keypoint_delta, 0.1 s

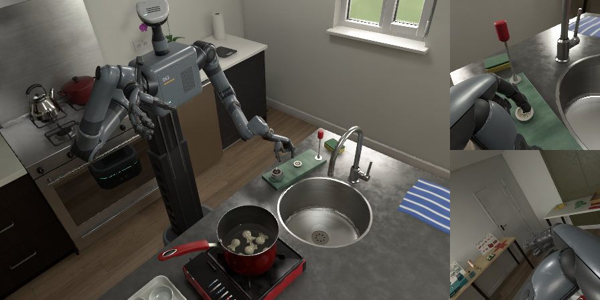R -244 515 824, 83 37 -40, -42 -5 -91, 96, tips 17 -13 122, 29 106 123, 6 107 125, -18 107 121. L 181 1088 1268, 14 90 -42, -90 -6 -42, 32, tips 17 -13 124, 26 -79 125, 6 -44 74, -13 -40 66. Base. Camera 2100, -7 62 78, 99 11 0

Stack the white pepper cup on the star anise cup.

R501500500t500500500 L527513529511500498512500513t500501500i500499500m500500501r500500501 B500500500
